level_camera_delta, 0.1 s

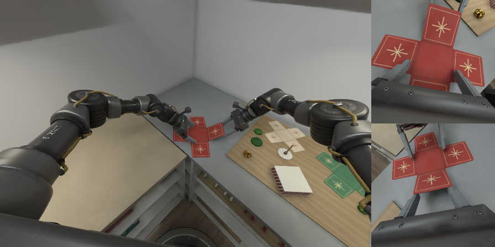R 209 575 503, -67 74 -1, -2 0 100, 70. L 41 603 501, 67 74 2, 2 0 -100, 110. Base. Camera 1420, 0 73 69, 100 0 0

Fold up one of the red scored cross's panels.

R466476500500500500500 L500504500500500501501 B500500500
